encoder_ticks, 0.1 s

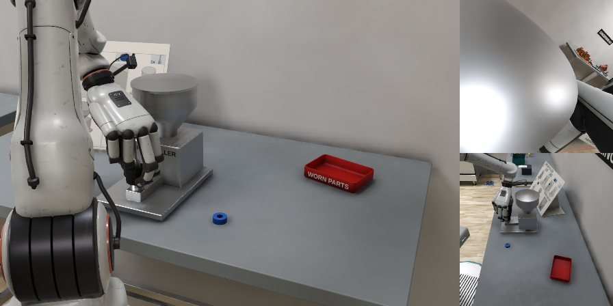R joints -50 23 97 -56 111 113, 424 289 78, -1 0 -100, -7 -100 0, 36, tips 23 37 176, 33 93 177, 8 94 177, -14 57 89, -30 56 80. Torso joints 465. Base. Camera -225 -498 566, 71 58 -40, 64 -77 1
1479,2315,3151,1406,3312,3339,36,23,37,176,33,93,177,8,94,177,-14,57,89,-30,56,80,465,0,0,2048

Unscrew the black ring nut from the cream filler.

1434,2228,3274,1362,3136,3236,20,21,50,173,33,89,176,9,90,176,-14,57,85,-29,57,78,465,0,0,2048
